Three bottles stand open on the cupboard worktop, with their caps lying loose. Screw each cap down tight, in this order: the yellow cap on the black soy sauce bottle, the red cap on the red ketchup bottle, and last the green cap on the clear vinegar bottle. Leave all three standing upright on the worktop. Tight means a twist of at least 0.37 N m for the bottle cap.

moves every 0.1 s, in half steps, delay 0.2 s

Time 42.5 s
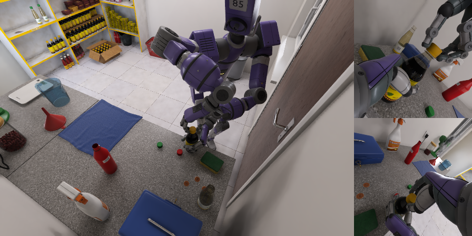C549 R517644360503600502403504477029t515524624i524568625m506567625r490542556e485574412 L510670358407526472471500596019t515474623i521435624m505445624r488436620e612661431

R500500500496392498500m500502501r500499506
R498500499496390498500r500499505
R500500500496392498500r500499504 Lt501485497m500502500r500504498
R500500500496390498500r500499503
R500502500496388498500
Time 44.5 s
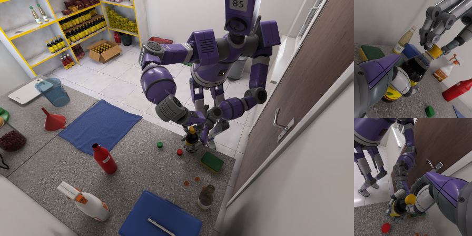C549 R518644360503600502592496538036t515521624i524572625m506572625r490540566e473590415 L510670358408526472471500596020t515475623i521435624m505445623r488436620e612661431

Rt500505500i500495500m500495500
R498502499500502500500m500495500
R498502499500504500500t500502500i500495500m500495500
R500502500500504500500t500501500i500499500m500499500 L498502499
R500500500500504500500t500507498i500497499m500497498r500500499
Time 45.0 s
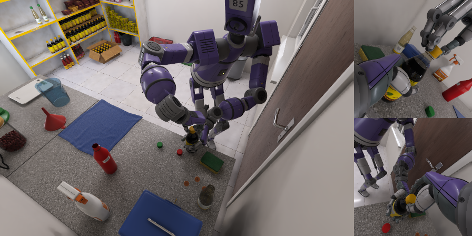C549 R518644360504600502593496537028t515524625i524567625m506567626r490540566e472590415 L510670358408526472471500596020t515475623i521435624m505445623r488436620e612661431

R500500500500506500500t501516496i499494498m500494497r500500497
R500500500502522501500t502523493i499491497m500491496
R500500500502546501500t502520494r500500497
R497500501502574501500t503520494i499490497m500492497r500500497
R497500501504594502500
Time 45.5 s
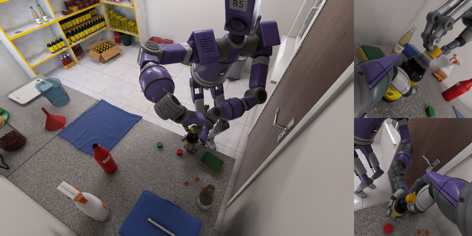C549 R518645360503600502598497520021t514529623i524565625m506563624r490540563e469592419 L510670358407526472471500596020t515475623i521435624m505445623r488435620e612661432

R500502500504600502500t504520494i498490497r500500497 Lt502486497i500506498
R503502499504602502500t505520494r500501497
R503500499504600502500
R501500498504604502500r500501497
R501500498504608502500
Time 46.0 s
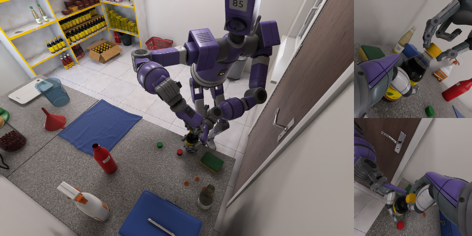C549 R518645360503600502579499439021t514529624i523565625m506563624r490541559e458613433 L510670358407526472471500596018t515474623i521436623m505445624r488435620e612661432

R500500500504610502500
R498500499504610502500r500501499
R497500501503612504500e518374474
R497500501503610504500
R498500499504608505500
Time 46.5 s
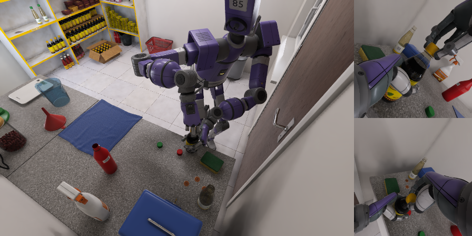C549 R517645360504600502494502400021t514529624i523565625m506564624r490542556e459605432 L510670358407526472471500596018t516474623i521436623m505445624r488435620e612661432

R498500499505608503500
R500500500505612503500
R501500498503602504500
R501500498504584505500
R500500500503558504500
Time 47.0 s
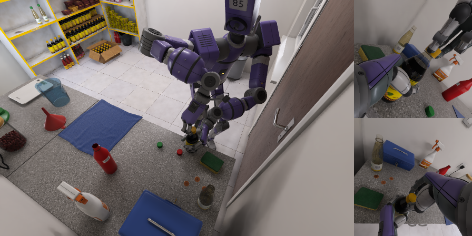C549 R517645360504600501416504446021t514529624i523565625m506564624r490542556e478576417 L510670358407526472471500596018t516474623i521436623m505445624r488436620e612661432

R500500500504528502500t506520494i499489497m499491497r500501500
R500500500502508501500
Lt499487498i500504500r500505498
hold
Rt504510497i499494498m500495498
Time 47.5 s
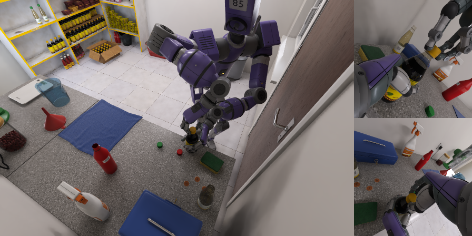C549 R517645360504600502405504470020t513530624i524565625m506564624r490543556e485573413 L510670358407526473472500596018t516474623i521435623m505445624r488436620e612661431

R499500497503498499500t500499500i499500500m501500500
R498500495503482499500i500501500m500501500
R500500496499458497500t500499500i500502500m500502500
R500500500496432498500t501499500i500502500m500502500
R498500499496408498500t500498500i500503500m500503500e418558552 Lt499486497i500507499m500502500
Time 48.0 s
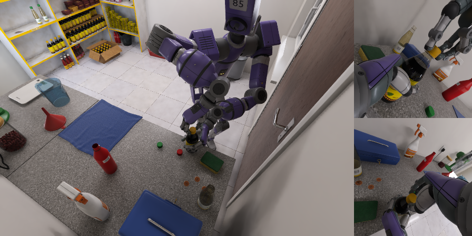C549 R517645360504600503410505457024t513527624i524567625m506565625r490543556e482574415 L510670358407526473471500596020t516474623i521434624m505445623r487436620e612661431

R498500499496394498500t501494500i500505500m500506500r500498504
R500502500497392496500t501494500i500505500m500507500r500499505
R500500500496400495500m500505500r500499505
R501502498496414498500r500499505
R498502499497438494500r500499505
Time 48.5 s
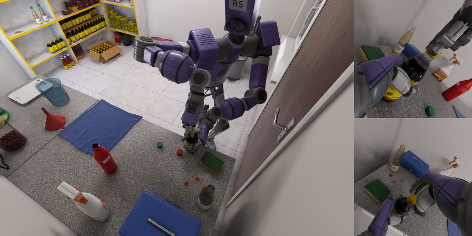C549 R517644360504600503476504403037t514521624i524573625m506573625r490542561e461596429 L510670358408526472471500596020t515474623i521435624m505445624r487436620e612661431

R498502499500462487500r500499504
R496502500505478478500t501500501m500500501
R494502499505482473500
R494502499506484471500e499560515
R494502499507482470500
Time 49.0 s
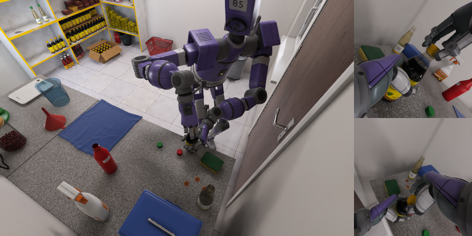C549 R517645360517598506512504401038t515520624i524573625m506574625r490541566e458620434 L510670358408526472471500596019t515474623i521435624m505445624r487436620e612661431

R495502497507482470500
R495502497507482470500
R495502497506482471500
R495502497506484471500
R496502498506484471500
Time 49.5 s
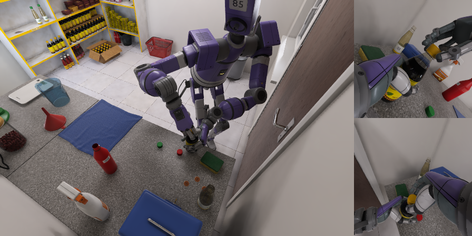C549 R517645360540590516529504404038t515521625i524573625m506574626r490541566e458630436 L510670358408526472471500596019t515474623i521435624m505445624r487436620e612661431

R496504498506484476500
R496502498503488481500
hold
hold
hold
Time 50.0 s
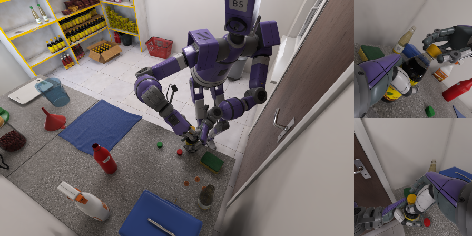C549 R517645360555580524540501408038t515521625i524573625m506574626r490541566e460634436 L510670358408526472471500596019t515474623i521435624m505445624r487436620e612661431

R496502500502502496500t500506500i500496500m500494500 Lt502475492i500512496m500506496r501505498
R493504501503504490500 Lt503468488i499517494m500509495r501507498
Rt500506500i500496501m500494500 Lt503468488
Rt500505500i500496501m500494500 Lt502471490i499513496m500507497
R498500499500504500500t500505500i500495500m500494500 Lt502474491r501507498
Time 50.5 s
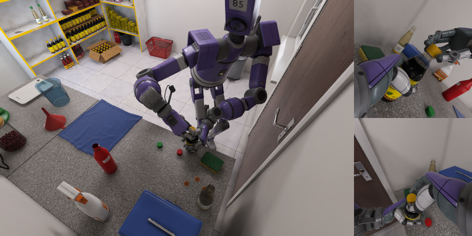C549 R516645360558578524538500408028t515526625i524569625m506568626r490541566e460636437 L510670358408526472471500596011t516469621i521439622m504447622r488437620e612661431

R498500499t500502499i500492499m500499499
R500500500500504500500t500500499i499492499
R500500500502506501500t501517495i498491498m500490496r500500499
R501500503502516501500t504533488i497486495m500483494r500500497
R498500504502526501500t504534487i498486494
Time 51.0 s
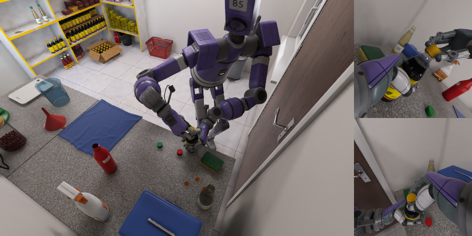C549 R516645360559578522535500406023t515527624i524564626m506566625r490541566e460637437 L510670358408526472471500596011t515469621i520439622m504447622r489438620e612661431

R498500504502532501500t505532487i498485494m499484493r500500497
R498500504504534502500r500500497
R501500503504534500500t507532487i497484494m499481492 Lt502474491r500507497
R501500503503534499500t508535484i496482493m499479490r500500497
R501500503502534501500t509539481i496480492m499477489
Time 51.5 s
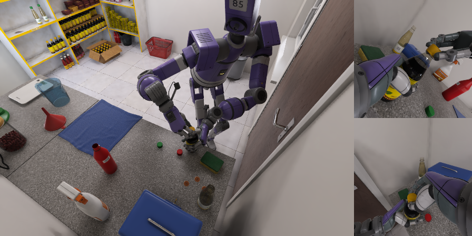C549 R516645360562578508508503400020t512531624i525564625m506566626r490541561e460642443 L510670358407526473472500596011t515469621i520439622m504447622r489439620e612661431

R501500503502536501500t510540480i496479492m498476488r500501497
R501500503502534501500t511540480
R501502503502534501500t513540480r500501498
R501502503504536500500t513539480i495478491r500501498
R501502503504536500500
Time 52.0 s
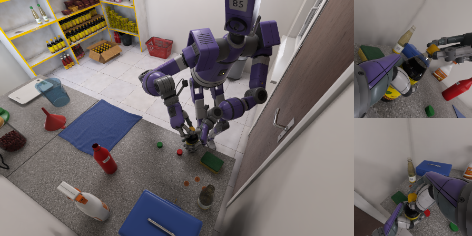C549 R516645360561579490479504402017t510532623i526564626m499564625r490542557e460644447 L510670358407526473472500596011t515469621i520439622m504447622r488439619e612661431

R501502503502536501500
R501502503502532501500i496476490r500501500
R500500500503522499500
hold
hold
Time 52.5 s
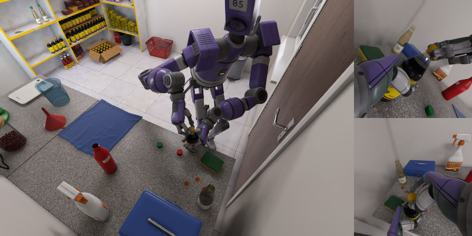C549 R516645361556579477454507412017t512532623i527563626m499564625r490543556e460643446 L510670358407527474473500596008t514467620i521439622m504449622r488441618e612661431

hold
R499500497498486499500t509531487i494482493m506482492
R497502496498472499500t503511497i497494498m503494498
R497502496496466498500t499500500i501500500m499500500
R498500495496466498500t499499500i501500500m497501500
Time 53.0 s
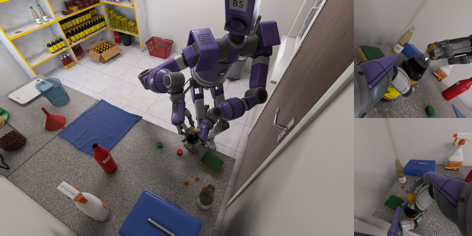C549 R516645360558579482462507408019t513531624i526564626m502564625r490543556e460644446 L510670358407527473472500596009t515468621i521439622m504449621r488441618e612661431

R498500495496464498500t500499500i501501500m498502500
R498502495496464498500t500499499i500502499m499503500 Lm501504499
R499502497496464498500t501495499i499506499m500507500r500499503
R500500496496464498500t501490500i498509499m502510500r500499505
R500500496496464498500t502492500i497507500m504507500r500499505
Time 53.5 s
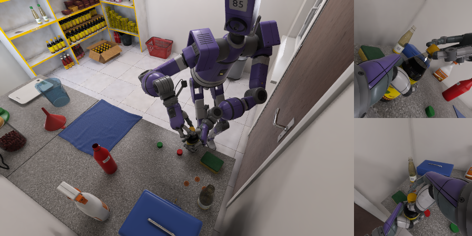C549 R516645360563578499494504400026t513527623i527567625m498568625r490543557e460643445 L510670358408527472471500596009t515468621i521439622m505449622r488442618e612661431

R500500496496466498500t502496501m506502500r500499505
R499500497498478499500i498500500r500499505
Rm504498500r500498504
Rm502499500
hold
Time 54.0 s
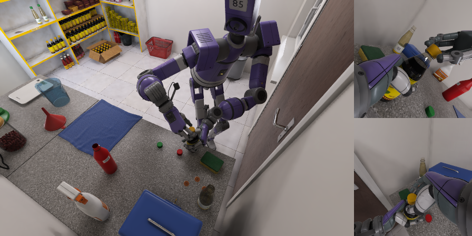C549 R516645360562577512517502401039t515520624i524574625m505574625r490541565e460640442 L510670358408526472471500596009t515468621i521439622m505449622r488441618e612661431

Rt500503500i500498500m500498500
R498502499500502496500t500505500i500496500m500496500
R496502498502504492500t500505500m500496500
R496502498501504494500t500505500i500496500m500496500
R498500499t500504500i500496500m500496500
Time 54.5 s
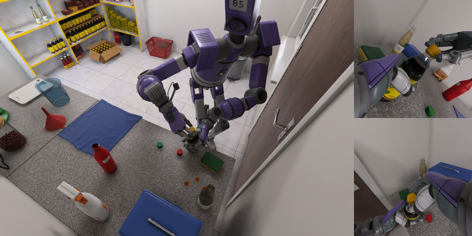C549 R516645360564576512515502401031t515524624i524570625m506570625r490540566e460642442 L510670358408526472471500596009t515468621i521439622m505449622r488441618e612661431

R500500500500502500500t500504500i500496500m500496500
R500500500500504500500t500505500i500496500m500496500
R500500500500504500500t500499500i500496500m500501500
R500500500502506501500t501515495i499494498m500493497r500501499
R499500502502514501500t503531488i498487496m499486494r500500497
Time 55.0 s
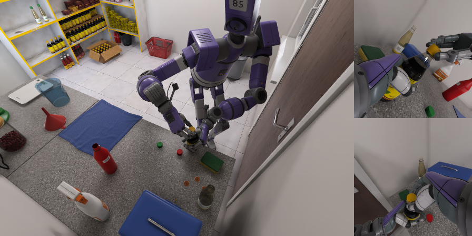C549 R515645360565575510513502401025t515527625i524566625m506566625r490540566e461643443 L510670358408526472471500596009t515468621i521439622m505449622r488441618e612661431

R499500502502524501500t505542480i497481493m499480491
R501500503504530500500i497481493r500500497
R501500503504532500500t505534485i498483494m500482492r500500497e496498516
R501500503504530502500
R501500503504530502500t507534485i497482494m499481492r500500497
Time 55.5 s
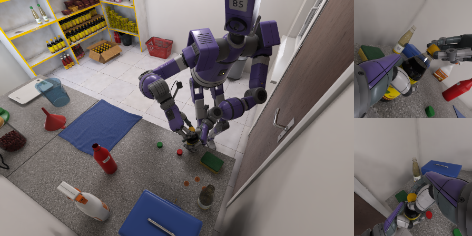C549 R516645360566575499492505400020t513531623i524565625m506566625r490540562e460644446 L510670358408527473472500596009t515468621i521439622m505449622r488442618e612661431

R499500502504532500500t508535484m498480491
R499500502504532500500i496482493m498479490r500501497
R501500503504530502500t512537482i496480492m498477489
R502502501504530502500r500501498
R502502501504532502500t515537482m499476488r500501499 Lt504476492m500505498
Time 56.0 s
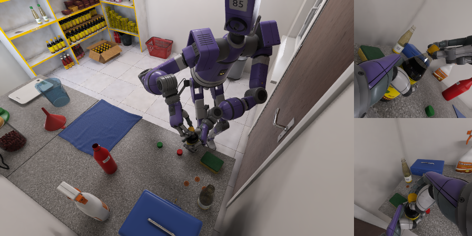C549 R516645360562577484466508406019t508532623i524564625m506568626r490541558e460643448 L510670358407527473472500596009t514468621i521439622m505449622r488442618e612661431

R499502502502530501500r500501499
R500502500502522501500t518536482m500475487r500501499
hold
R499502497t520535482i497480491m495473486r500501499
hold
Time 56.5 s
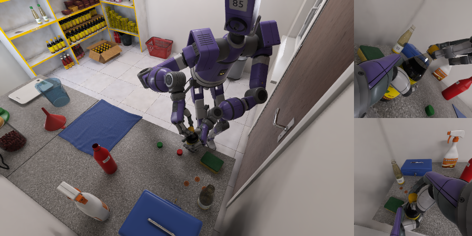C549 R516645360558578475449510415018t506533622i524564625m511568626r490542556e459641446 L510670358407527474473500596009t514468621i521439622m505449622r488442618e612660431

Rt522536482
hold
hold
Rt512519494i497489496m497485494 Lt504481494i500508498m500503498r500502500
Rt499500500i500499500m500499500 Lt504484497i500506500m500502499
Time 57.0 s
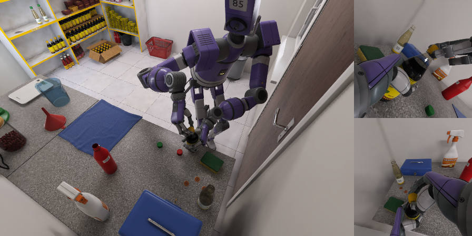C549 R516645360558578475449510414018t507533622i525564625m509568626r490543555e459641446 L510670358407527474473500596009t515468621i521439622m505449622r488442618e613660431

Rt500499500i500501500m500501500 Lt503487498i500505500m500501499
Rt501498500i500502500m501501500 Lt503488498i500504500m500501500r500502500
Rt502498500i500502499m500501499 Lt502488497m499500500r500501500
Rt501498500i500502499m500502499 Lt502488497i500505499
Rt504491502i499506500m499505499r500498504 Lt501489498
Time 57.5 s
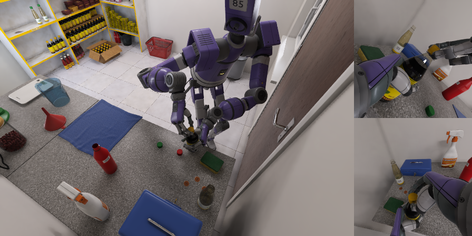C549 R516645360557578474448510415024t506530622i526567625m509571627r490543555e459641446 L510670358407527473472500596014t516471622i522436623m505448622r488442619e612661431

Rt508490502i499507500m498503499r500497506 Lt500490498
Rt507492502i498505500m498500499r500497507 Lm500500501
Rt505497501i499501500m498498500r500499506
Rr500500505
Rt501501500
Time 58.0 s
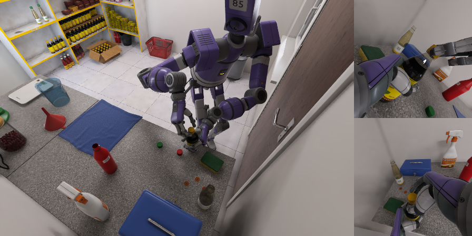C549 R516645360557578474448510415038t514520624i524573625m507573625r490540563e459641446 L510670358408526472471500596015t516471622i522436623m504447623r488442619e612661431

Lt500490499m501502499
hold
hold
R496502498500484496500t500499500i500501500m500501500 Lt500488497m500501499r499500500
R492502494502470492500
